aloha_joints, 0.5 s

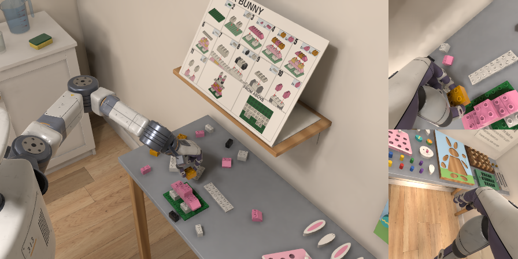R joints 68 62 -42 135 -112 102 -120, 444 -238 1027, 0 0 -100, 100 0 0, 96, tips 15 -12 123, 21 106 124, 4 106 125, -13 107 122, -28 104 102. L joints 63 75 -66 125 46 -85 81, 493 367 898, 1 0 -100, -85 -52 -1, 16, tips 15 -24 124, 15 -65 125, 6 -45 63, -11 -43 56, -22 -42 51. Torso joints 623. Base. Camera 449 -612 1944, 4 75 -66, 100 -6 0
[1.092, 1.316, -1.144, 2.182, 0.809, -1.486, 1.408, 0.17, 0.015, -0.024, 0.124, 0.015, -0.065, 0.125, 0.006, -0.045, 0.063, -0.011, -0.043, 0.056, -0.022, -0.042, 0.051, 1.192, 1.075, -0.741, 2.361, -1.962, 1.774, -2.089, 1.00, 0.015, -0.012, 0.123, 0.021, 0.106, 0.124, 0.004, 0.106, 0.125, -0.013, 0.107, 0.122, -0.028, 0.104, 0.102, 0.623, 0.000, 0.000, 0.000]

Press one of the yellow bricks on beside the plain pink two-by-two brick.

[1.144, 1.106, -1.196, 2.216, 0.763, -1.681, 1.546, 0.00, 0.018, -0.047, 0.117, 0.018, -0.043, 0.117, 0.006, -0.045, 0.063, -0.011, -0.044, 0.055, -0.021, -0.041, 0.052, 1.194, 1.074, -0.741, 2.364, -1.962, 1.776, -2.086, 1.00, 0.015, -0.012, 0.123, 0.021, 0.106, 0.124, 0.004, 0.106, 0.125, -0.013, 0.107, 0.122, -0.028, 0.104, 0.102, 0.623, 0.000, 0.000, 0.000]
